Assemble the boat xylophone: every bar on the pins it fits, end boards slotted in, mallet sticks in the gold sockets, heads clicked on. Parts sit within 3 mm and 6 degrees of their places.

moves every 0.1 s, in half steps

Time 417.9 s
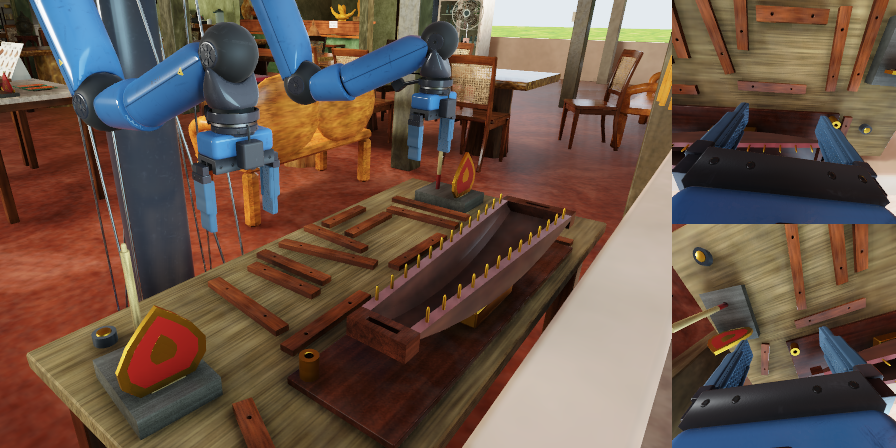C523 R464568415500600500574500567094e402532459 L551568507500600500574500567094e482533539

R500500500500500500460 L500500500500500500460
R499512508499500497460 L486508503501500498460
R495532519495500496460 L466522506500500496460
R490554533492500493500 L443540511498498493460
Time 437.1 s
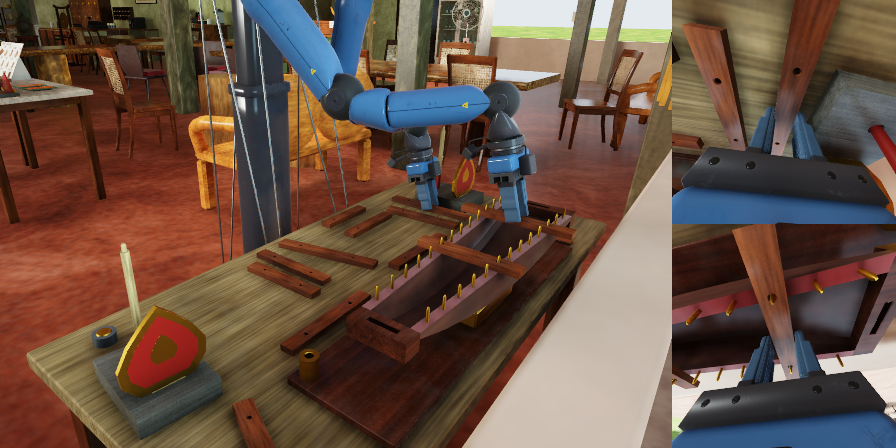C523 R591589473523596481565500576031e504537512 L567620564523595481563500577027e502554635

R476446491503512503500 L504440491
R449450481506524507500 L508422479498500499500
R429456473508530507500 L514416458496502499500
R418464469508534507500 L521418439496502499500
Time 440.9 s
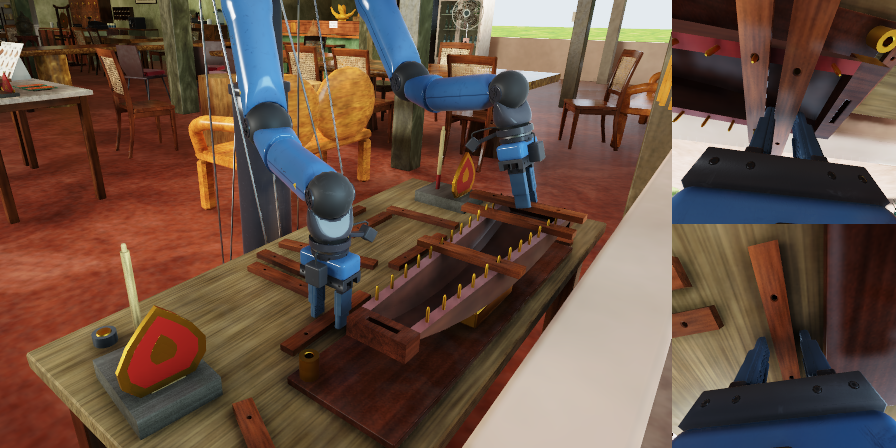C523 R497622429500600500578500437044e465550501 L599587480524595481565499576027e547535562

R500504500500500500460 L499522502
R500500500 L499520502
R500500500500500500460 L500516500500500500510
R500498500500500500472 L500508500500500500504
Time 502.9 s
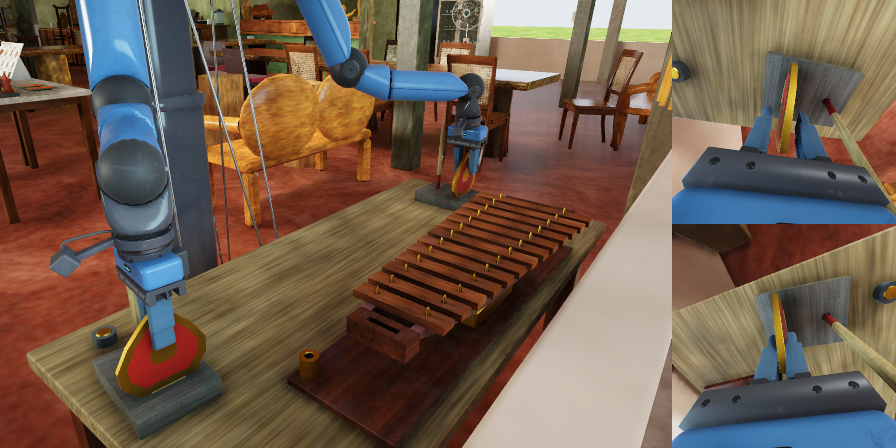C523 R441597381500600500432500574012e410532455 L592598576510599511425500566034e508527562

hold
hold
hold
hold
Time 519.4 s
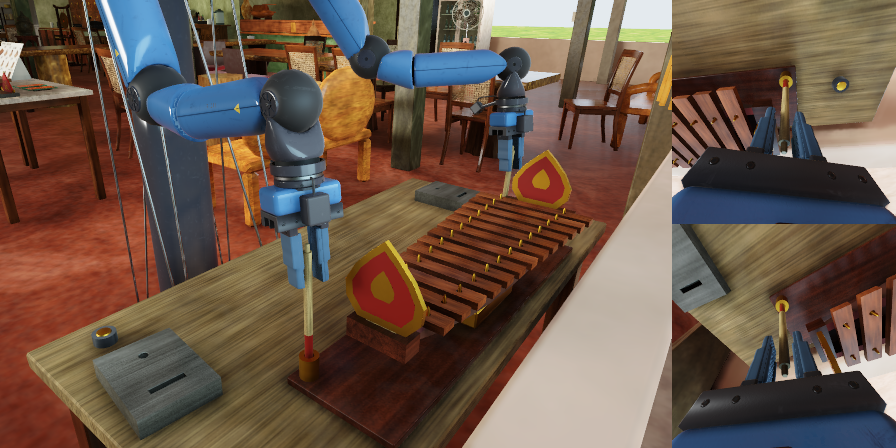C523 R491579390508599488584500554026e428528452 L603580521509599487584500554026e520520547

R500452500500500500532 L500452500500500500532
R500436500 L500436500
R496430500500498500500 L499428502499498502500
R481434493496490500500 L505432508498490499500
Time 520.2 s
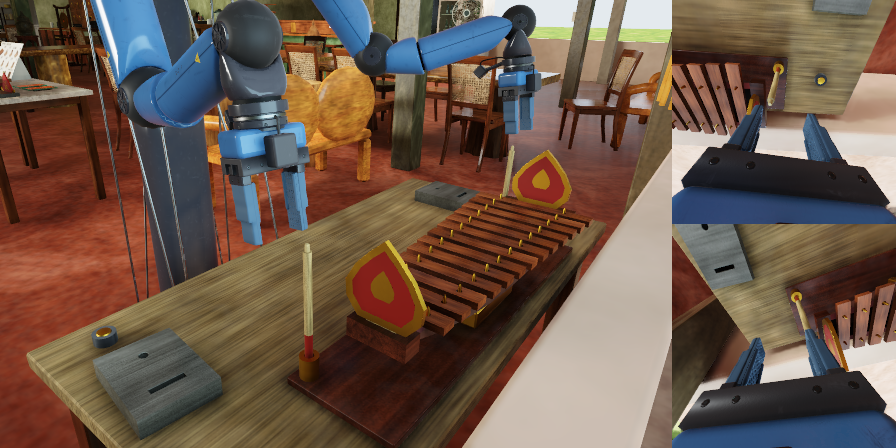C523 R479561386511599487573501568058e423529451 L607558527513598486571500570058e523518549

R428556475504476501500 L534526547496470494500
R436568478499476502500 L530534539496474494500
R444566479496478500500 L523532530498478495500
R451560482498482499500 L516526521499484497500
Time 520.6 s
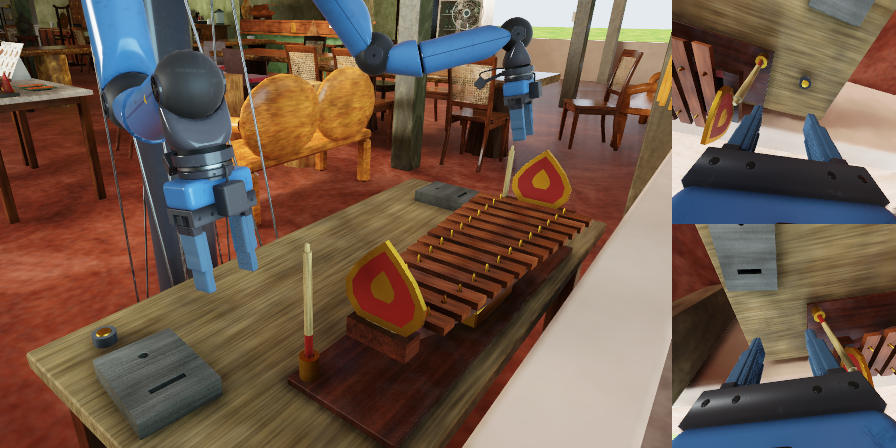C523 R464575380513599490560501580058e416531453 L613565536520597487556500583058e523518553

R462552488502486501500 L510518512499490497500
R473538492501490503500 L504508506
R483524494501494503500
R493510497
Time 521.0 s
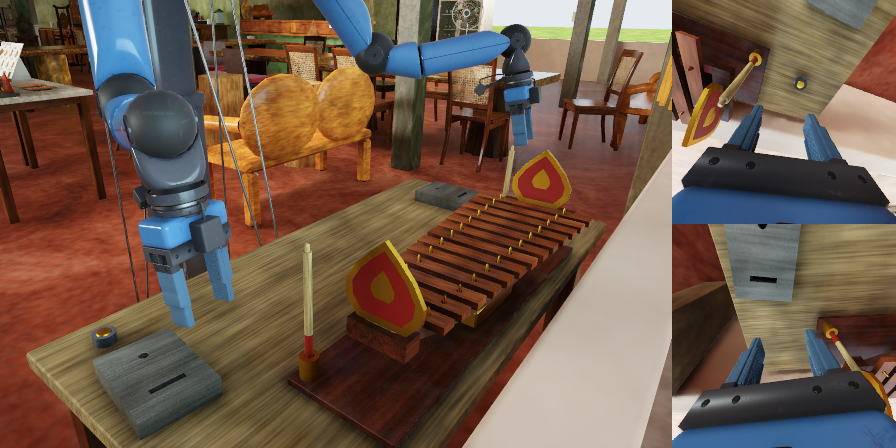C523 R458584378513599492553500585058e414532453 L615567537521597487552500585058e523518553

R498502499500498500500
hold
hold
hold
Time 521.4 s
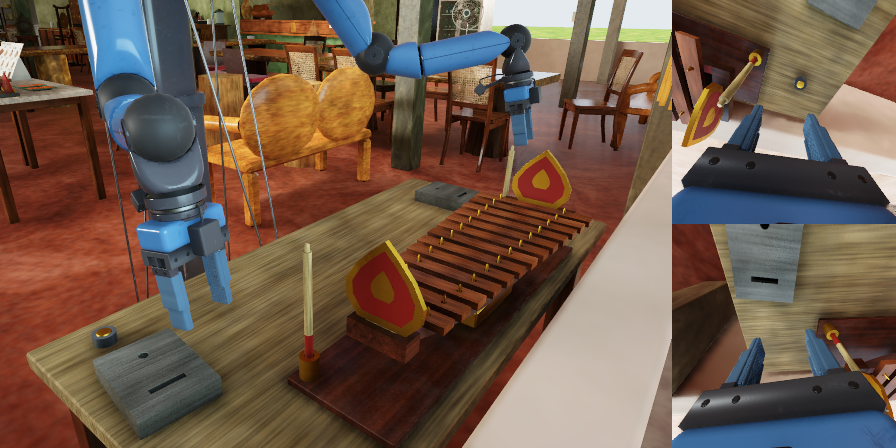C523 R458584378513599492552500586058e413532453 L615567537521597487552500585058e523518553

B499505496
B497514488
B495523480
B494532473
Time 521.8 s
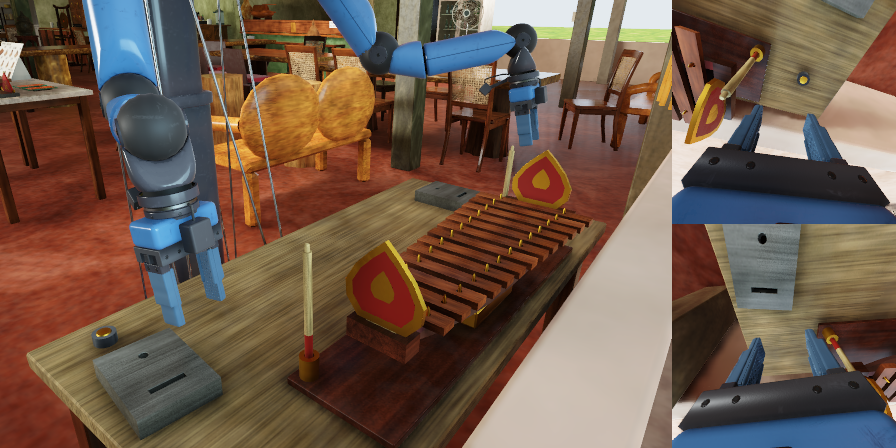C523 R454585382513599492556499583058e413532459 L618567534521597487556499583058e526518555

B493539467
B492544463
B491547460
B491548459
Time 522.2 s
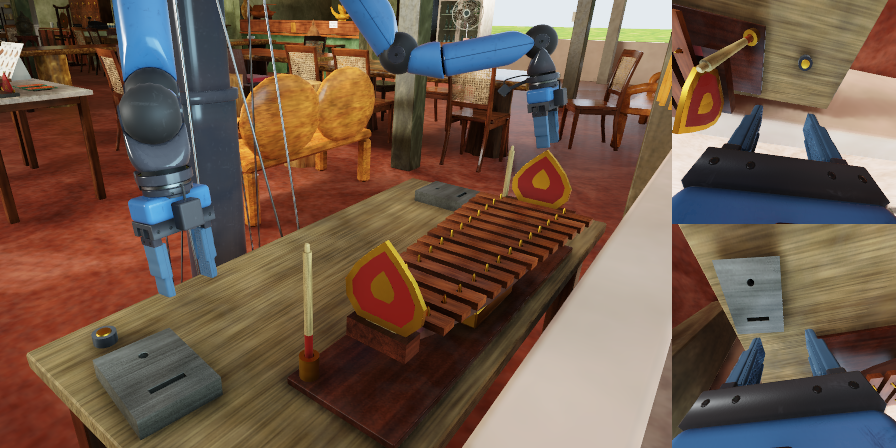C523 R447584398511599490565500576058e415532476 L628567530519597484565500576058e538518559

B492547459
B492544462
B493539467
B494532473
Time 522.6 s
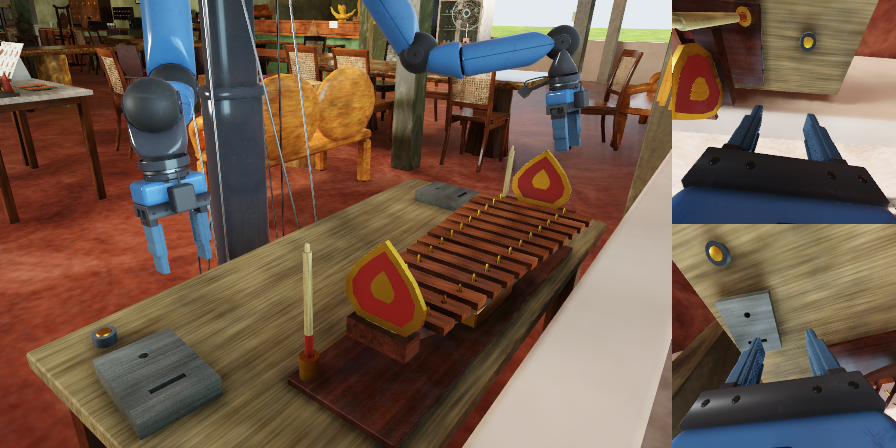C523 R443584411510599489572500569058e419532495 L636567524517597482572500569058e551518563

B495524479
B496515487
hold
hold
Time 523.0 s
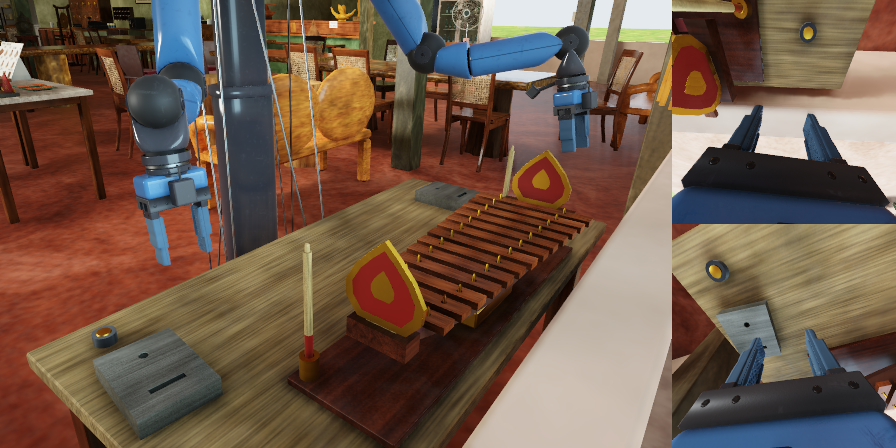C523 R441584416510599489575500566058e421532501 L639567522516597481575500566058e556518564

hold
hold
hold
hold
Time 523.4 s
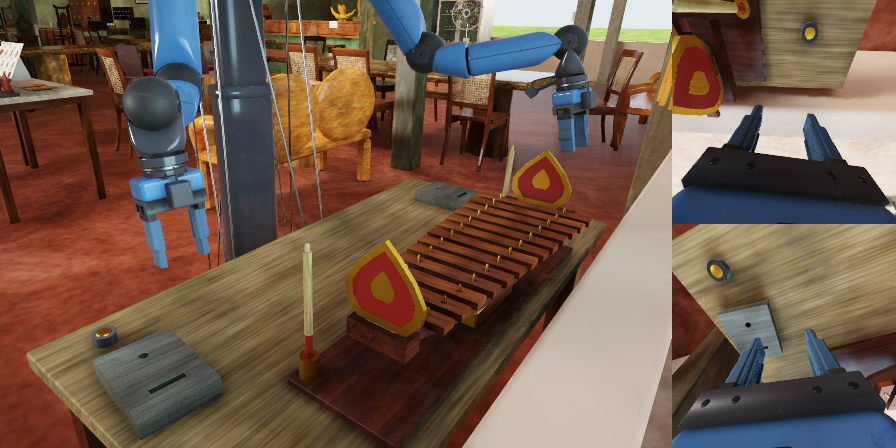C523 R441584416510599489575500566058e421532501 L638567521517597481575500566058e555518564

hold
hold
hold
R494504498 L497502501
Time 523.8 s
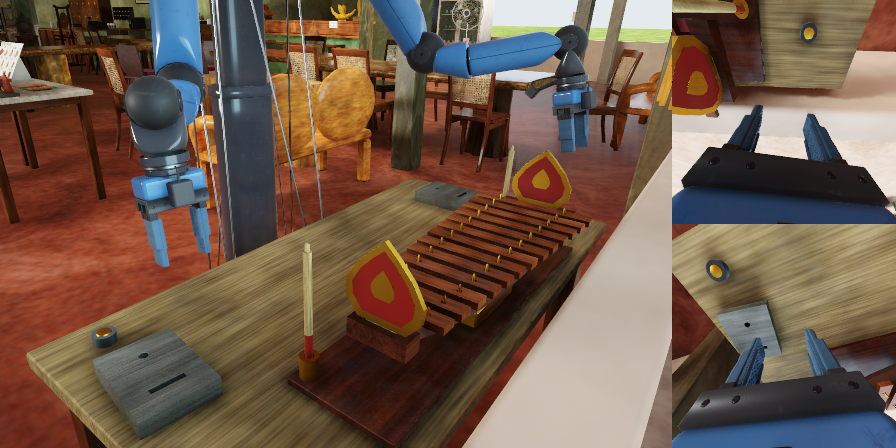C523 R441584416510599489575500566058e421532501 L638567521517597481575500566058e556518564

R477516500500492500500 L496524511498492499500
R453530500500484500500 L492552522497484497500
R432546500500478500500 L487578536497478497500
R415556498500472500500 L485592541496472494500
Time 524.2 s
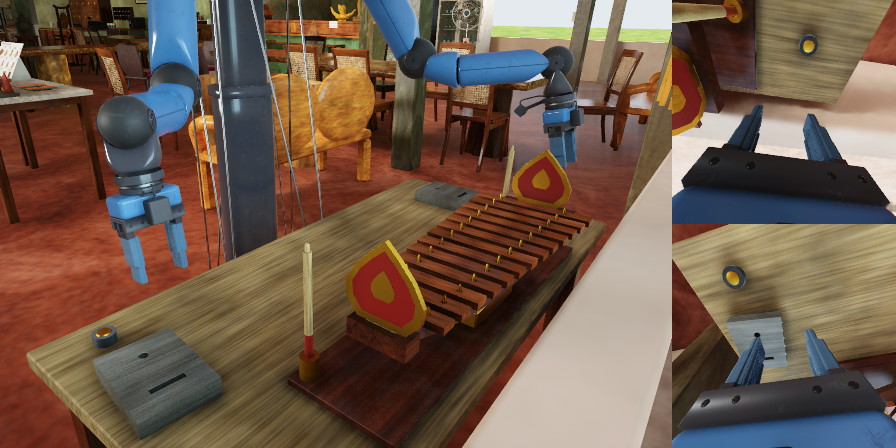C523 R429592416512599491565500576058e419532501 L636581527521596482566500575058e551522567

R407560497500470500500 L482596542496470494500
R407560497500470500500 L481596544496470494500
R415556498499472502500 L485592541496472494500
R424550497497476501500 L484584537498474495500
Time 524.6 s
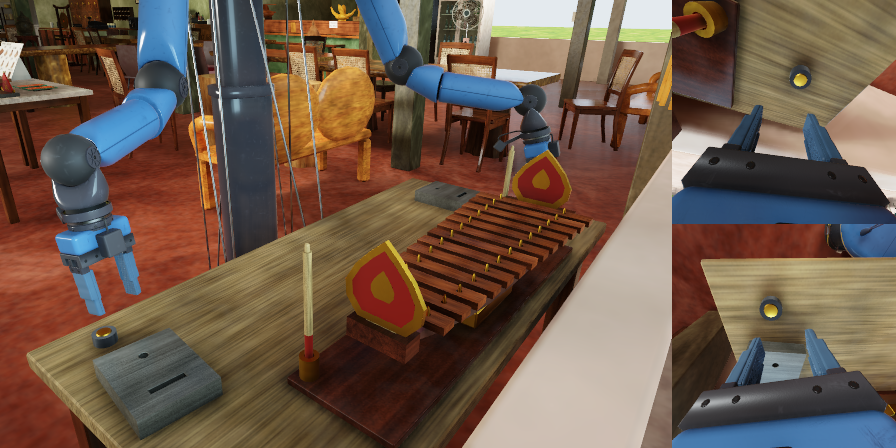C523 R410605415514599493547499588058e413530497 L633602536528595484547500588058e544526571

R442540500499480502500 L489566530498480495500
R461532500499486502500 L492548521500488496500
R479524499 L496532511501494498500
R494516500 L499520502
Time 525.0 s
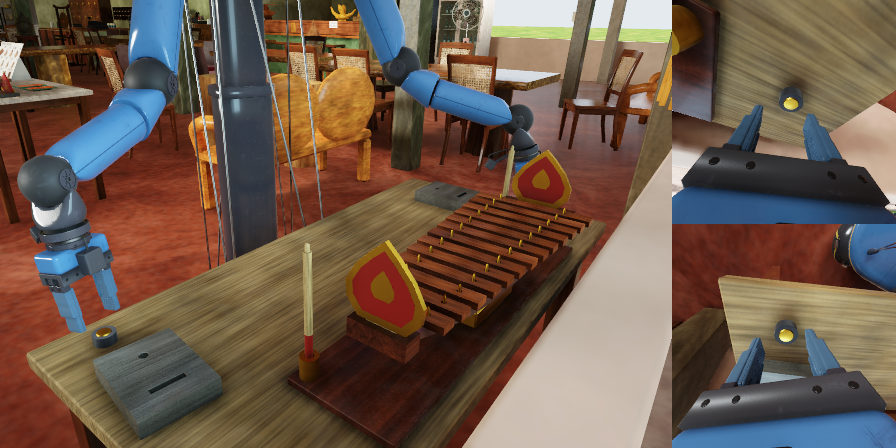C523 R402612415514599494539500592058e410529493 L631611540532594487540500592058e542527572

R500508500500500500500
L500502500
hold
hold
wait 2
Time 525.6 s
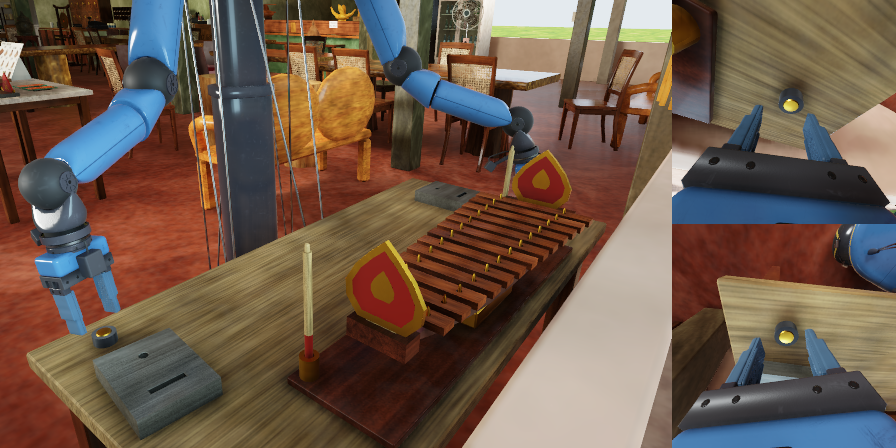C523 R402613415514599494539500592058e410528492 L631612540532594487540500592058e543527572

R502500501 L500500500
hold
hold
hold
R509510499 L504510508
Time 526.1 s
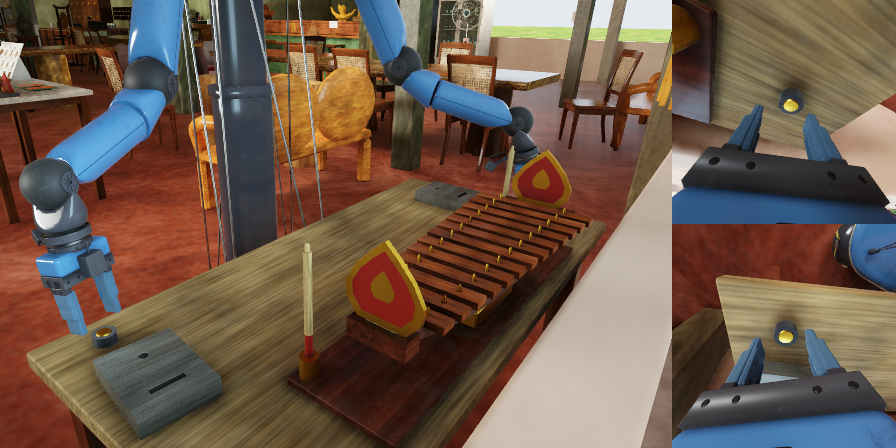C523 R403613415514599494539500592058e410528492 L631612540532594487540500592058e543527572

R515520499 L507522515
R513528500 L505530510
R504532500 L501534503
R501526498 L500528500
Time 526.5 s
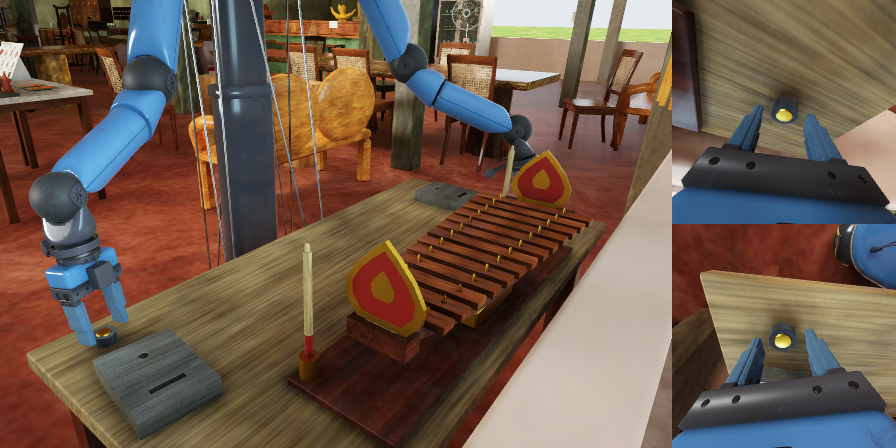C523 R405619415514599494539500592058e410527489 L632619542531594487540500592058e547525571

R500518500 L500516500
L499508502
R500502500
hold
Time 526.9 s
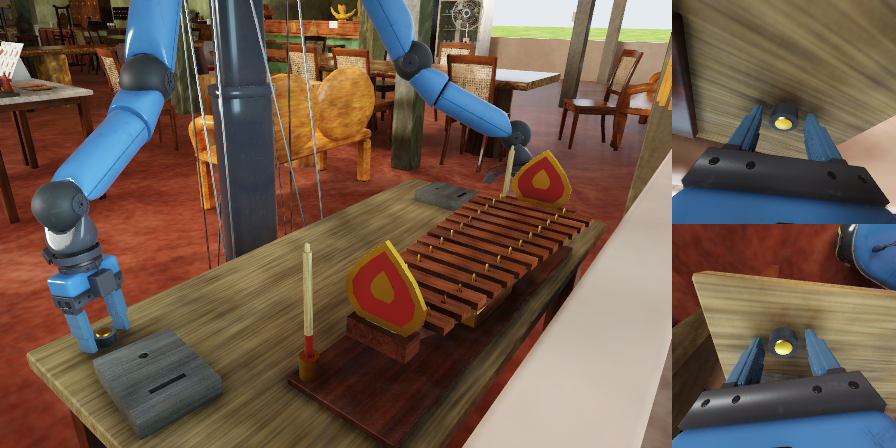C523 R405622415514599494539500592058e410527488 L632621542532594487540500592058e549524571

R500500500500500500460 L500498500498500499460
R500500500500500500460 L500500500500500500460
R500500500500500500460 L500502500500500500460
hold
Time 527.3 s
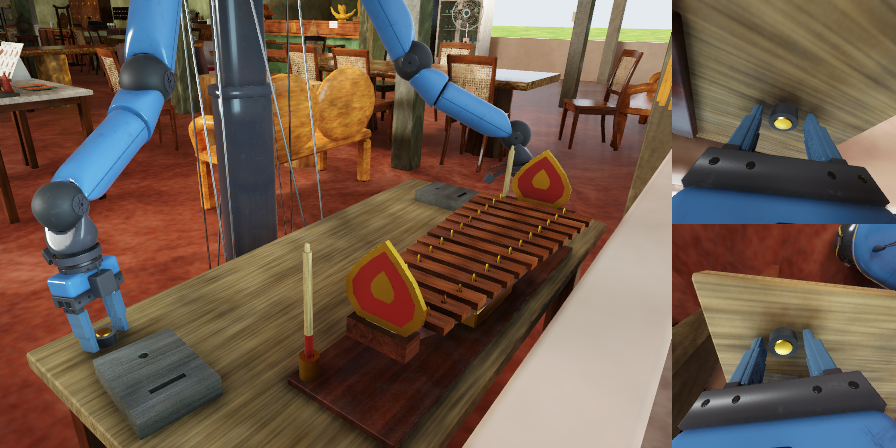C523 R405622415514599494539500592046e410527488 L632621542532594486540500592054e549524571

R499500502500500500460 L500500500500500500460
R499500502500500500490 L500498500500500500460
R500500500500500500490
R500500500500500500490 L497500501
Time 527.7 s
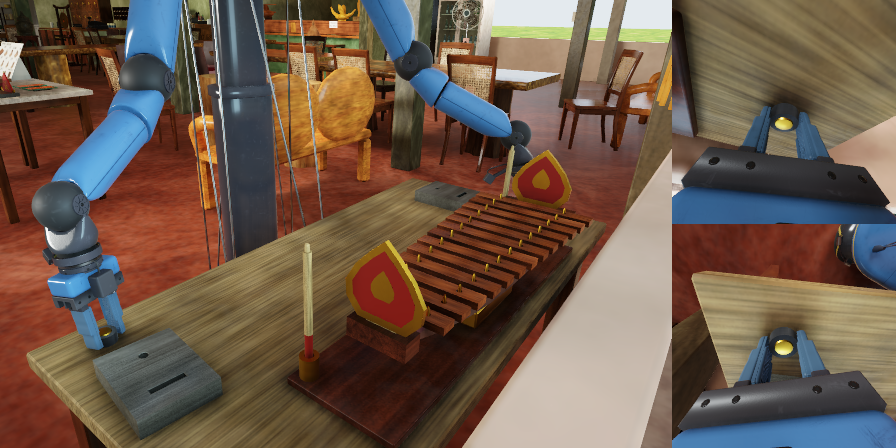C523 R405622415514599494539500592037e410527488 L632621542532594486540500592037e549524571

hold
hold
hold
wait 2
R500488500 L500488500
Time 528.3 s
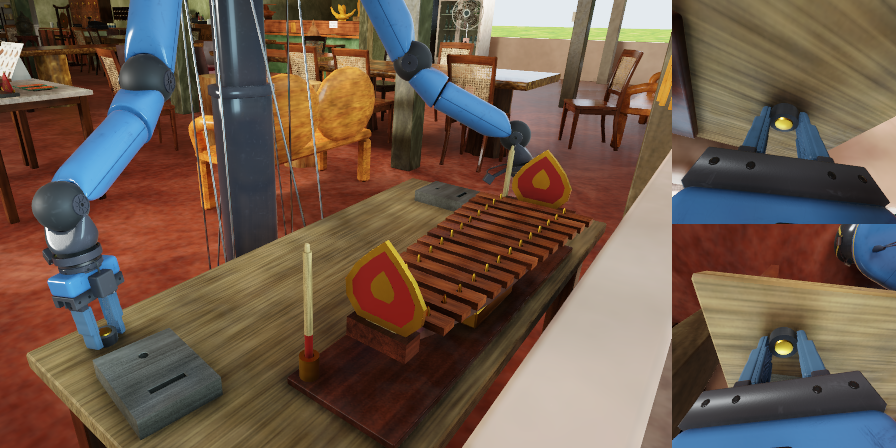C523 R405621415514599494539500592037e410527488 L632621542532594486540500592037e549524571

R503472499 L501472498
R515450493501500498500 L492450493501504503500
R535432487501502496500 L483428487502510505500
R557424479502504494500 L480412484503512503500
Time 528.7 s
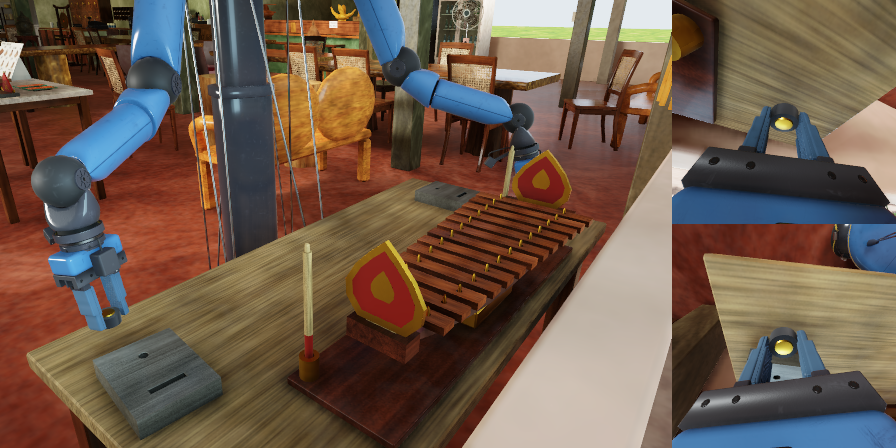C523 R409611413515599494540499592037e412528492 L631610540530594486543500590037e542527573

R572426474502504494500 L480406484501512503500
R580428470500504494500 L480402484501510503500
R581430471498506493500 L481402482499510502500
R581428473498506493500 L479402482499510502500
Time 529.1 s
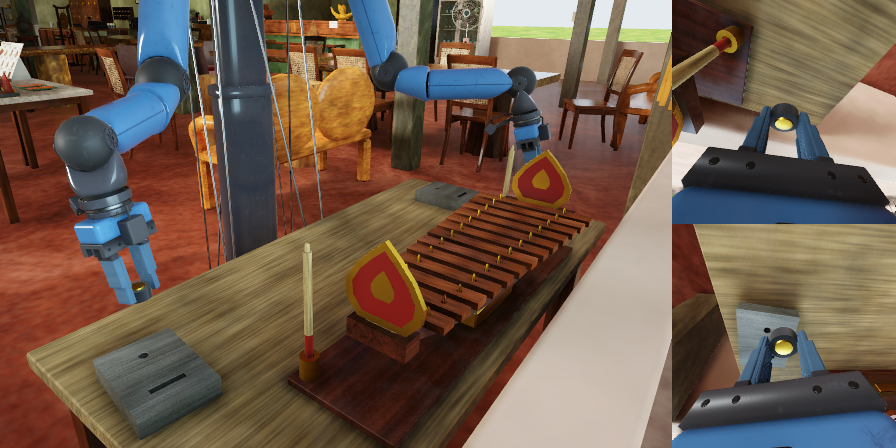C523 R428593406519598493544498590037e416528490 L626586536528595484551500586037e535530574

R578426474498506495500 L477402481498508499500
R577426476497508497500 L472406479498508499500
R577426478499508497500 L463410473498508499500
R579426478498508499500 L449422464496510499500
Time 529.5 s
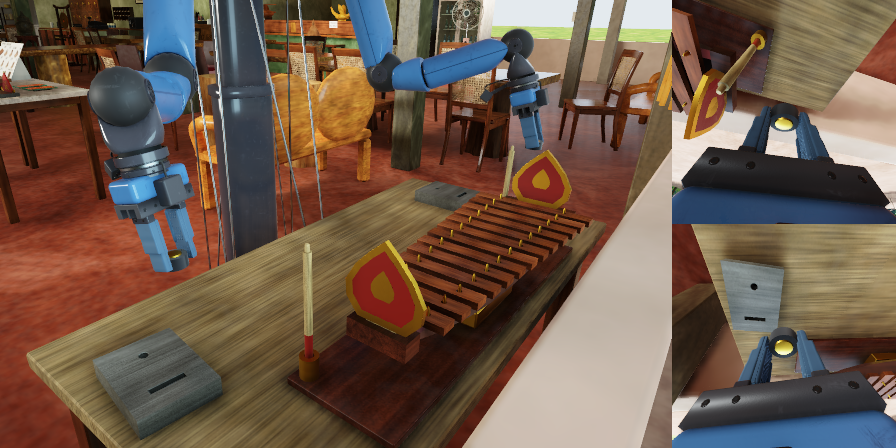C523 R445577401521597490549498587037e421526486 L618566531528594481556500583037e532531574

R581428479497510501500 L439438458496512499500
R583434478497510501500 L435462456498512499500
R588442477499512502500 L437482457500512500500
R592454477502512505500 L451502467502510501500
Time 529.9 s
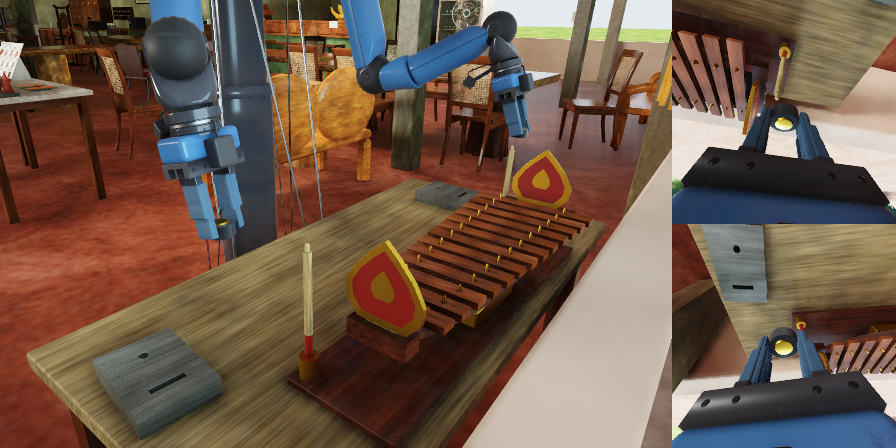C523 R464563396518598488557500582037e430522480 L605559522527594478563500578037e526532574

R596464476502512505500 L468510477500508500500
R595478476502512505500 L483514487500504500500
R585492478504510506500 L495514496
R566502482505508504500 L500508500
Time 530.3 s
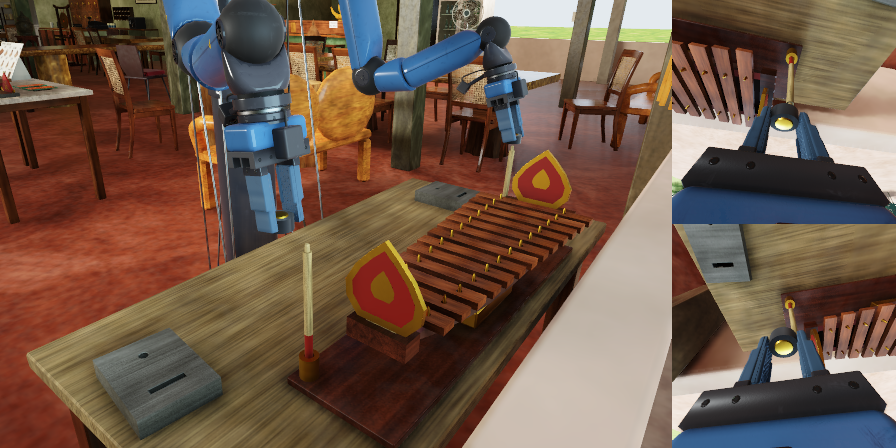C523 R484560391512599490563501577037e442512470 L602562520526594478565500576037e523533574

R545506487502506501500
R522512493
R504514500
R497508501
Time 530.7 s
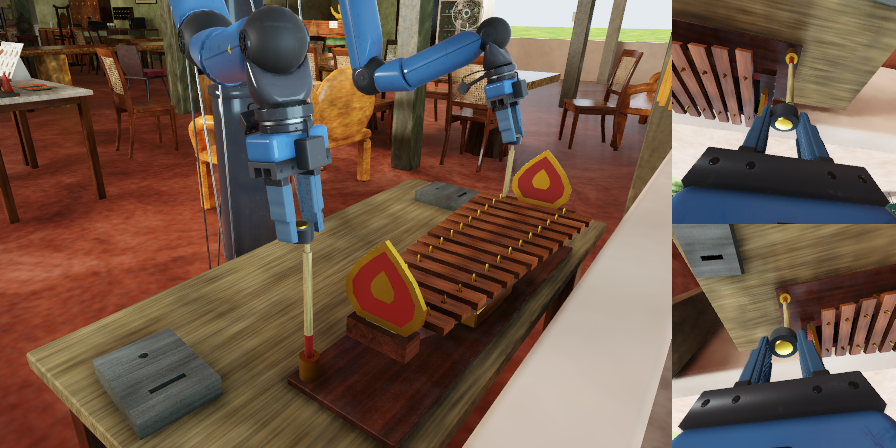C523 R488562390512599490565500576037e446508467 L602562520526594478565500576037e523533574

hold
hold
R500500500502500501500
L500500500
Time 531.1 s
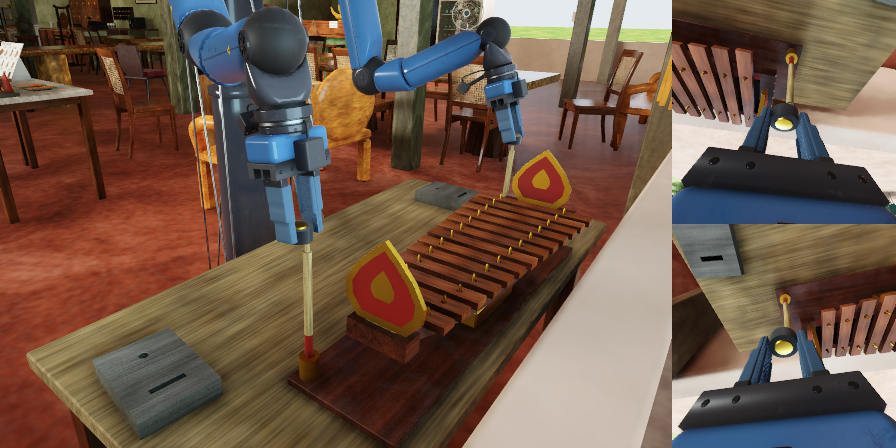C523 R488562390511599491565500576037e446507467 L602562520526594478565500576037e523533574

hold
hold
R504500501 L501502503
R510502502 L504502506
R512502502 L506504507
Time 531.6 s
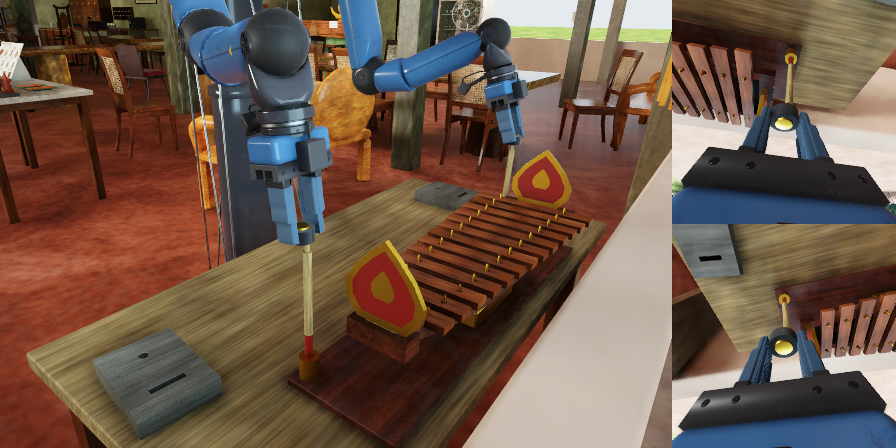C523 R489563390511599491565500576037e446507467 L602562520526594478565500576037e523533574

R512502502 L506506507
R508510501 L505510504
R502516501 L501516503
R497520501 L497520501
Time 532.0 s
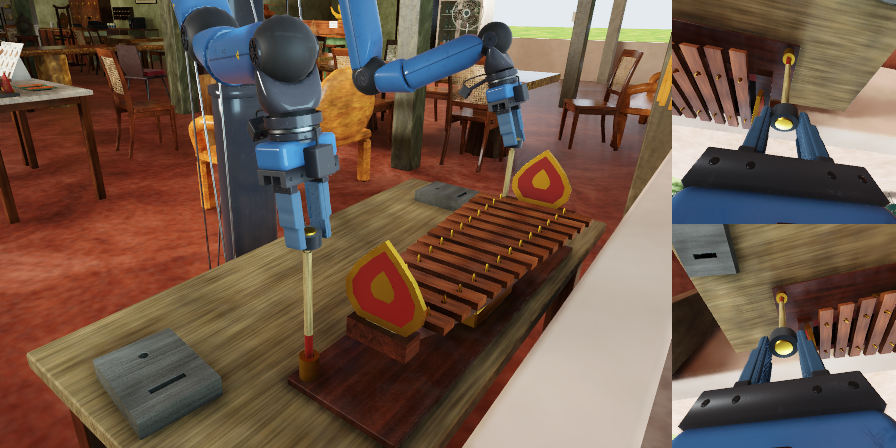C523 R491565390511599491565500576037e447506467 L603565521526594478565500576037e523533575

R497522501 L497522501
R499526502 L497526501
R501528503 L500530500
R502528501 L501528498
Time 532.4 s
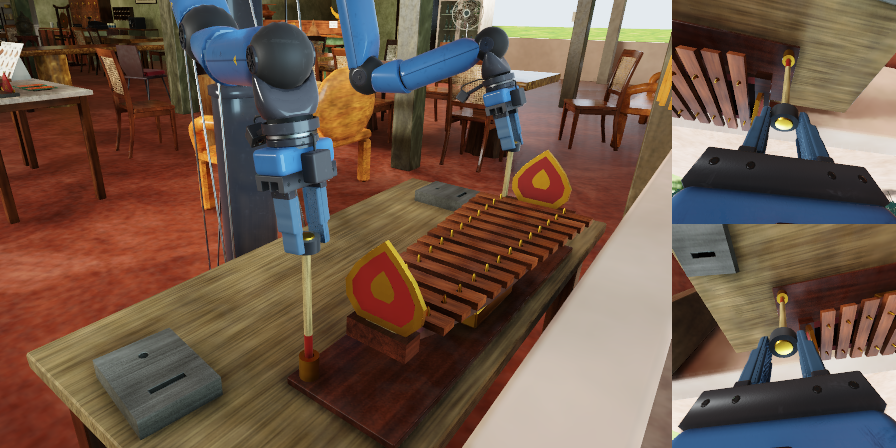C523 R490567390512599490565500576037e447506466 L603567522528593477565500576037e522533575

R502524501
R502510501 L501512498
R502502501 L501502498
R502494501 L501496498
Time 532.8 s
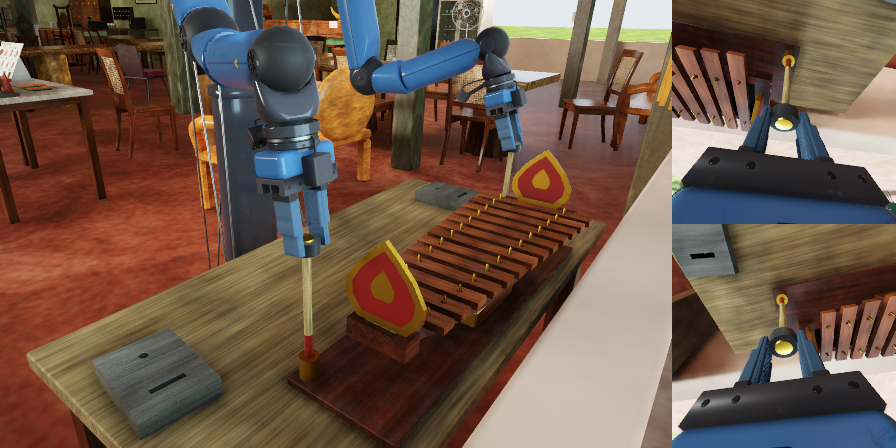C523 R490567390512599490565500576037e447507467 L603567521527593477565500576037e522533575

R500490500 L500492500
R500494500 L499494502
R497502501 L499502502
L497504501
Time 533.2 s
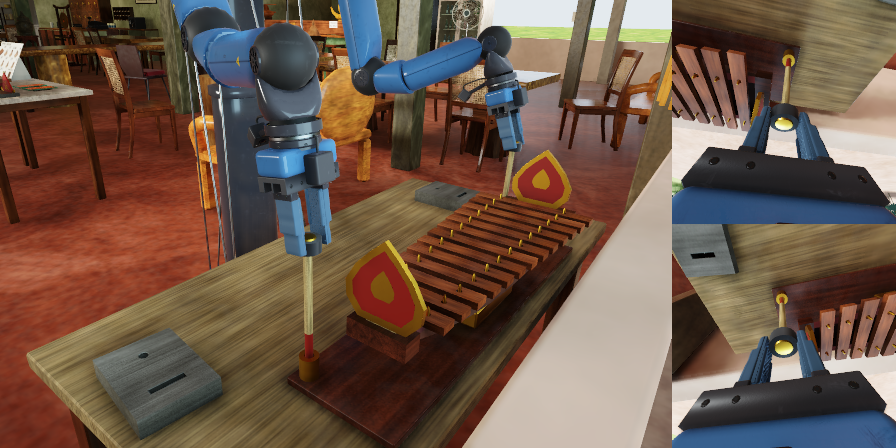C523 R491567390511599491565500576037e447506466 L603566521526594478565500576037e522533575

R499502502
L500500500
hold
hold
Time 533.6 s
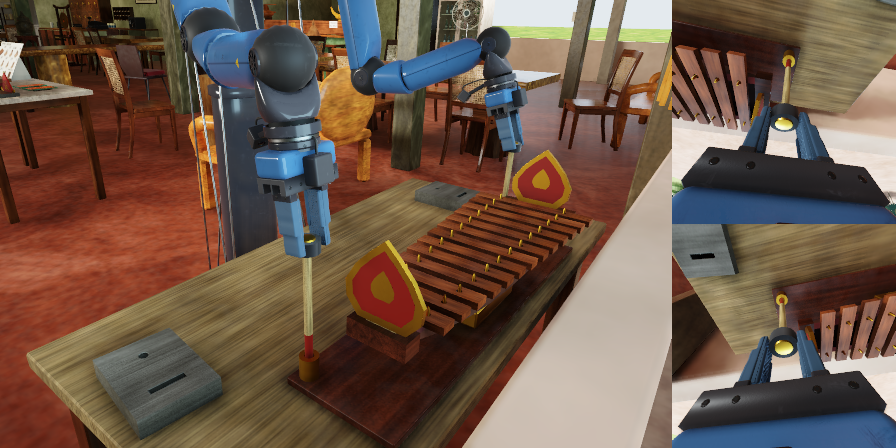C523 R491567390511599491565500576037e447507467 L603567521526594478565500576037e522533575

R500498500500500500515 L499500502500500500515
hold
hold
L500500500
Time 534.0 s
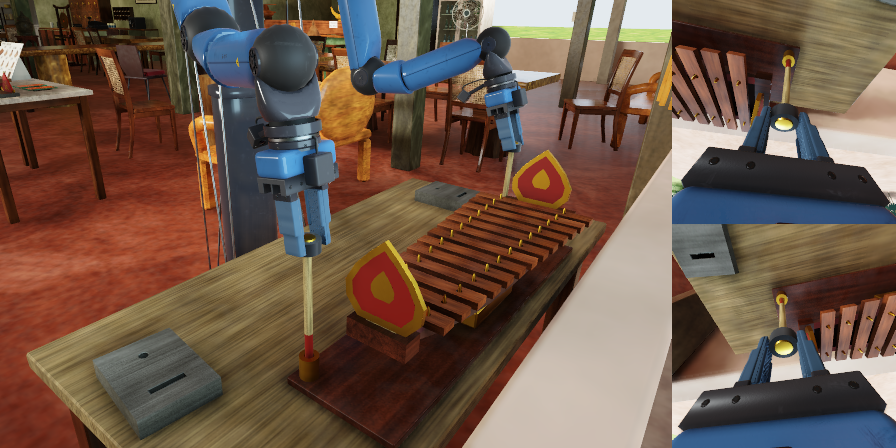C523 R491567390511599491565500576037e447506467 L603567521526594478565500576037e522533575

hold
hold
hold
hold
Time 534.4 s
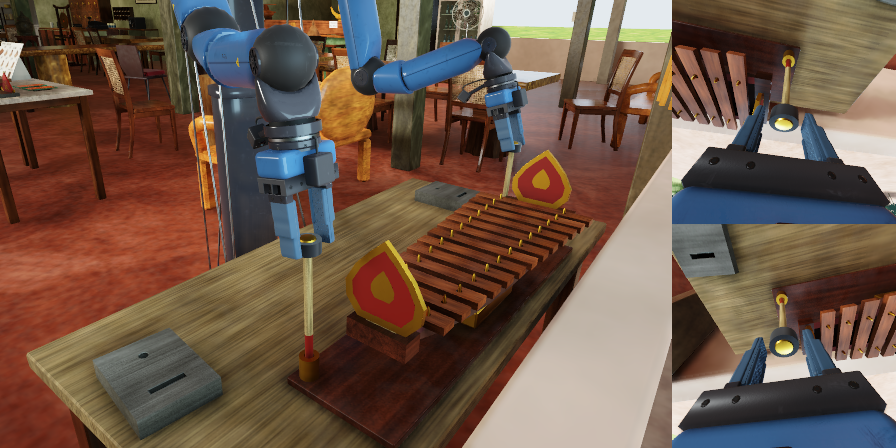C523 R491567390511599491565500576052e447506467 L603567521526594478565500576052e522533575

hold
hold
R500488500 L500488500
R499474502 L500474500
R499454502 L503454499
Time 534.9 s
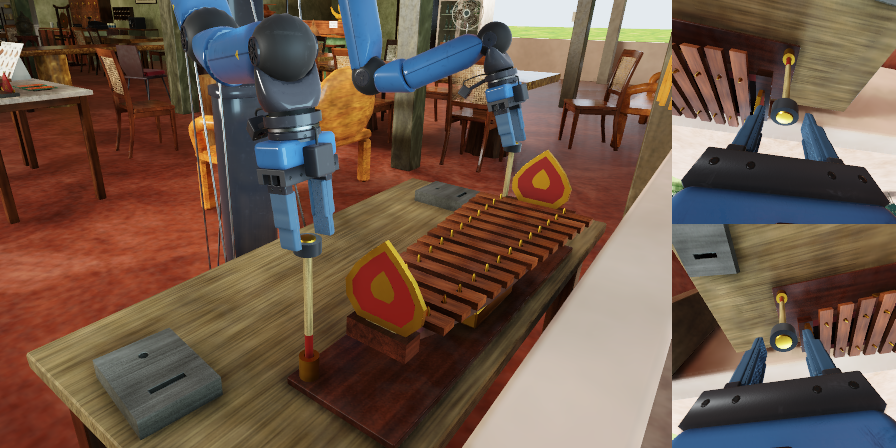C523 R491563390511599491565500576052e447507467 L603563521526594478565500576052e523533575

R499438504500500500518 L507438498500500500518
R498428506 L511430498501500503500
R497428507500500500500 L514430497503500503500
R499436508 L516438497503500503500
